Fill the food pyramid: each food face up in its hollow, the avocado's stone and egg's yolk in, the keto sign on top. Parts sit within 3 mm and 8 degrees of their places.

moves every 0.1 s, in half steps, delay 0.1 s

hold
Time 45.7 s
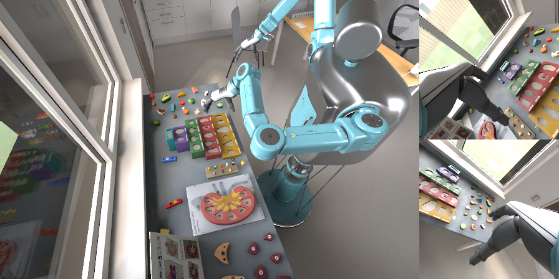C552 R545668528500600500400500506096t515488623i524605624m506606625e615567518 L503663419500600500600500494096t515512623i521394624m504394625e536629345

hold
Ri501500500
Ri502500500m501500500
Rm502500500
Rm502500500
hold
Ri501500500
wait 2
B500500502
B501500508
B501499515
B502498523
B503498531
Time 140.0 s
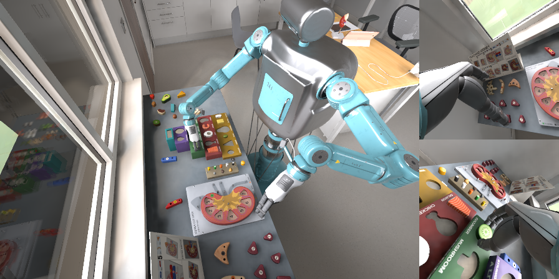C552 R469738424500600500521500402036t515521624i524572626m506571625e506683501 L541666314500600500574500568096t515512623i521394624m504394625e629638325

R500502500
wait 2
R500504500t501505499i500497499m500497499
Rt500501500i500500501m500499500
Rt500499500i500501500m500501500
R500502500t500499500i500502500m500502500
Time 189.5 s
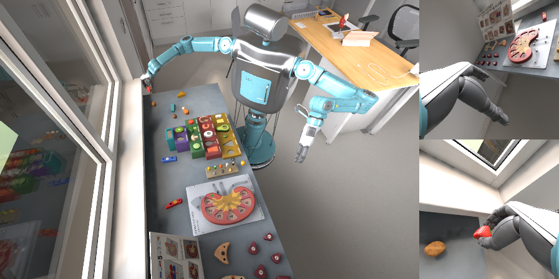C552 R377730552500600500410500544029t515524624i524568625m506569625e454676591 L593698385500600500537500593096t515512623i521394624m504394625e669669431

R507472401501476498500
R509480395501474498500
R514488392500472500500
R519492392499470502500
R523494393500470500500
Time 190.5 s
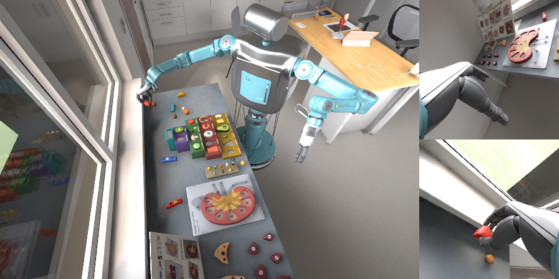C552 R388721497500600501400500493029t515524624i524568625m506569625e449688559 L593698385500600500537500593096t515512623i521394624m504394625e669669431

R548494403499468502500
R553494407500470500500
R558492408498470499500
R562492412498468499500
R567492415500468500500e508498455
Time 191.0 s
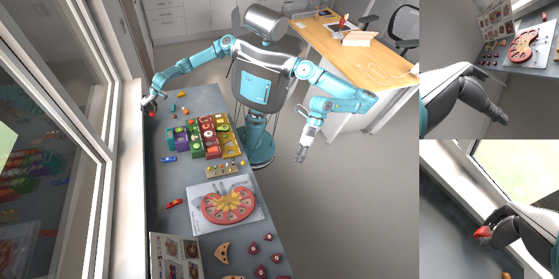C552 R402720471500600500406500465029t515524624i524568625m506569625e451690545 L593698385500600500537500593096t515512623i521394624m504394625e669669431

R570492418500468500500
R575492421500470500500
R577494425498470499500
R581496429498470499500
R585498432500470500500
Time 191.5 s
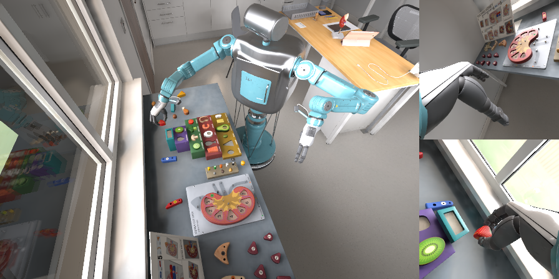C552 R422718450500600500420500439029t515524624i524568625m506569625e455690533 L593698385500600500537500593096t515512623i521394624m504394625e669669431

R586504436500470500500
R584514442500472500500
R569532458498478499500
R548546472498486499500e514516488
R524548486500492500500
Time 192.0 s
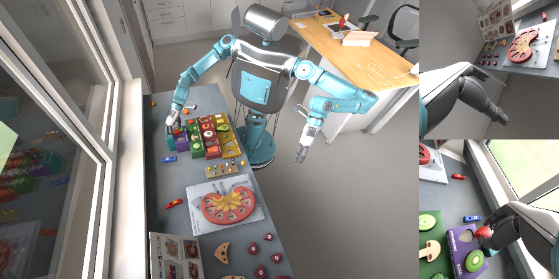C552 R443722435500600500437500422029t515524624i524568625m506569625e460694525 L593698385500600500537500593096t515512623i521394624m504394625e669669431

R507540498
R499524502
hold
R500500500
hold
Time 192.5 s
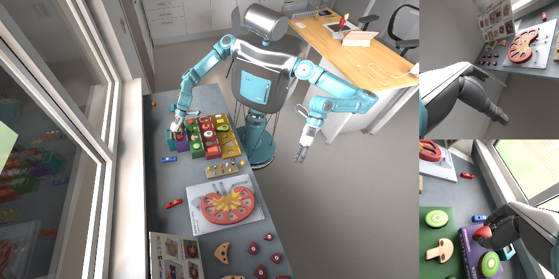C552 R445729434500600500439500421029t515524624i524568625m506569625e461696525 L593698385500600500537500593096t515512623i521394624m504394625e669669431

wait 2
R500500503500494500500
R502500504500488500500
hold
R500502500
R501506498
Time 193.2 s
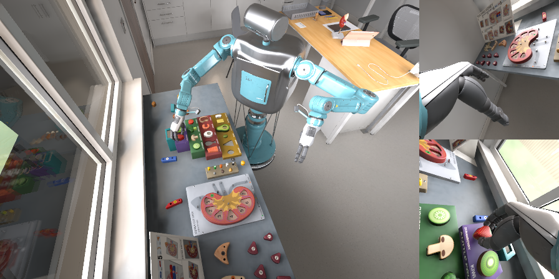C552 R445729435500600500443500418029t515524624i524568625m506569625e461696527 L593698385500600500537500593096t515512623i521394624m504394625e669669431

R500508500
R500508500
R500508500
hold
R500502500
